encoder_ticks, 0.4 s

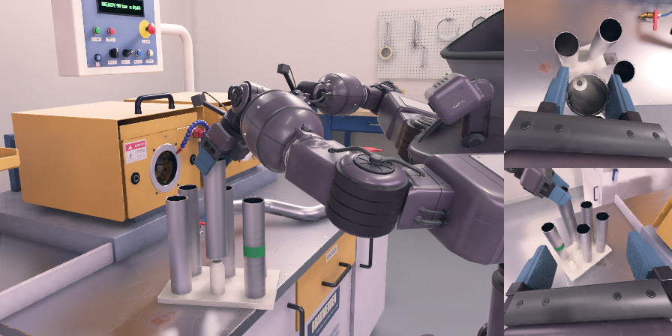R joints -53 79 96 137 -72 21 -4, 531 -378 380, 84 45 -28, 50 -86 10, 94. L joints 122 29 -59 86 -109 72 32, 720 -194 315, 40 -51 -76, -79 -61 -1, 48. Torso joints 111. Camera 904 784 535, -26 -94 -23, -96 27 -2
1442,2941,3145,3603,1232,2288,2004,94,3435,2376,1376,3021,807,2872,2413,48,111

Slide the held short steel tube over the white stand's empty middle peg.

1442,2941,3144,3603,1231,2287,2005,94,3389,2376,1352,3050,765,2842,2433,38,111
